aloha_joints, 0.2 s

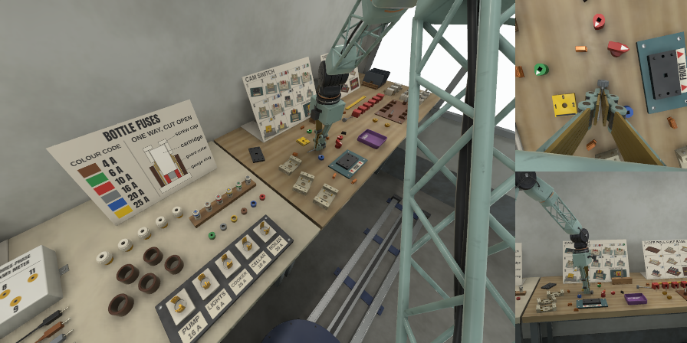R joints -17 40 95 -8 42 69, 838 211 28, 7 -7 -99, -73 -68 0, 4. Torso joints 22. Base. Camera 55 238 602, 65 24 -72, 35 -94 0
[-0.293, 0.705, 1.655, -0.137, 0.739, 1.211, 0.02, 0.022, 0.000, 0.000, 0.000]

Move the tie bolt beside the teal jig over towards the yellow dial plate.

[-0.293, 0.705, 1.655, -0.137, 0.739, 1.210, 0.08, 0.022, 0.000, 0.000, 0.000]
